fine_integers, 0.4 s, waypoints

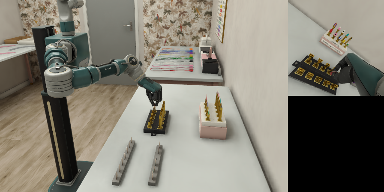R 549 -209 115, 6 0 -100, 99 -9 6, 0, tips 15 39 125, 16 54 126, 6 44 71, -10 40 63, -22 39 57. Base. Camera 685 -1215 579, -17 91 -39, 98 17 -2
54949,-20869,11501,22913,20873,697,0,1481,3939,12462,1627,5358,12588,625,4389,7053,-979,4047,6286,-2156,3937,5679,0,0,0

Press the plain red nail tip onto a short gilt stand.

53378,-11462,9929,22896,21037,655,0,1516,4253,12402,1690,5092,12521,623,4387,7040,-988,4079,6302,-2116,3933,5761,-7,18,0
